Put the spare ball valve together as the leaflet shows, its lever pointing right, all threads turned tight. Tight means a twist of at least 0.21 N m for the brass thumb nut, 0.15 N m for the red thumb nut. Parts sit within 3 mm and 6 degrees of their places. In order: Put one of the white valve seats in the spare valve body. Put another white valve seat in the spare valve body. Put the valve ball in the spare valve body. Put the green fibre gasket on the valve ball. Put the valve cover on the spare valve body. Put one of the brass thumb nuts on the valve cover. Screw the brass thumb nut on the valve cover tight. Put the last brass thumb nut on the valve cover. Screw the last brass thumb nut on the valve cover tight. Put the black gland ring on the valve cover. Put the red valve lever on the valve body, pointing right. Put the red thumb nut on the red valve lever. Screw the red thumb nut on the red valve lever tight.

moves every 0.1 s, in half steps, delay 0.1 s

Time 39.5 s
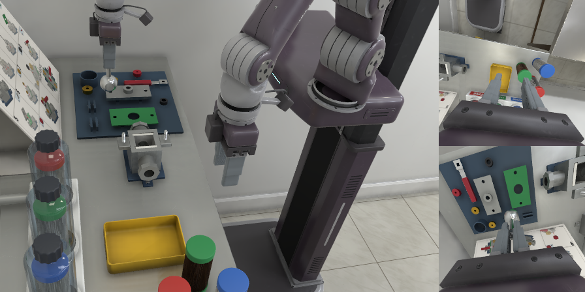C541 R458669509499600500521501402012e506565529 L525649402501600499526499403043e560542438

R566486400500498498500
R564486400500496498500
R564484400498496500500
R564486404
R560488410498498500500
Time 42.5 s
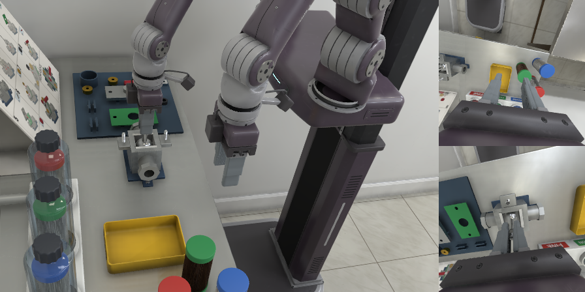C541 R483685470500600500526500403012e516577504 L525649402501600499526499403043e560542438

R502512502
R502506502
hold
hold
hold
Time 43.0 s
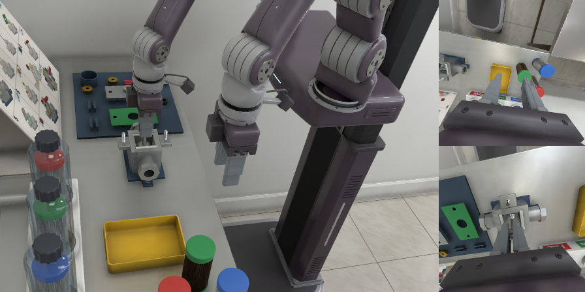C541 R483686470499600500526500403012e516578504 L525649402500600499526499403043e560542438

R500498502500500500500
hold
hold
hold
R502496502
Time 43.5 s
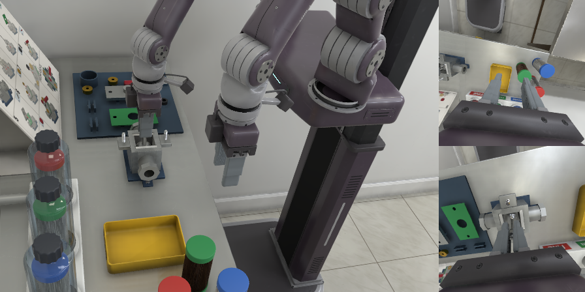C541 R483686470500600500526500403012e516578504 L525649402501600499526499403043e560542438

hold
hold
hold
R502498502500500500511
hold
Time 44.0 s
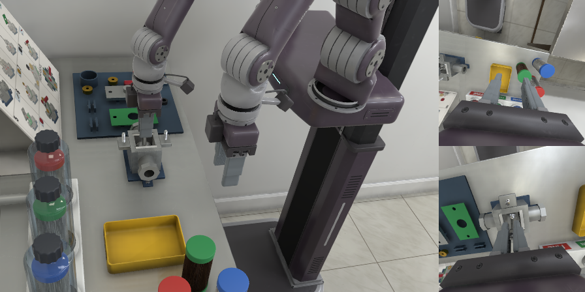C541 R483686469500600500526500403023e516578504 L525649402501600499526499403043e560542438

hold
hold
hold
R502492504
R502482504
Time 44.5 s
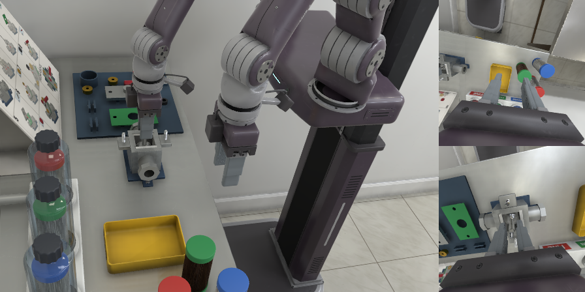C541 R483685470500600500526500403023e516577504 L525649402501600499526499403043e560542438

R502458502
R502434502500500500504
R500428510
R496440520500500500513
R490470536
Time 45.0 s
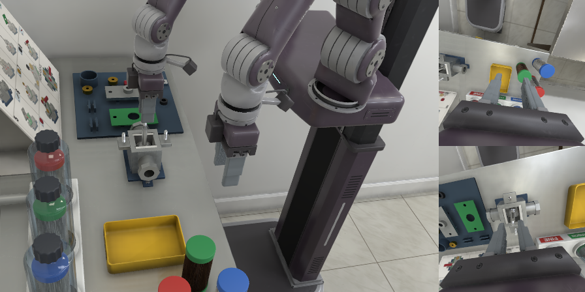C541 R483671471499600500526500403038e519567509 L525649402501600499526499403043e560542438

R486502554500500500517
R482528574
R478546590500500500517
R476554598
R476556600500500500514
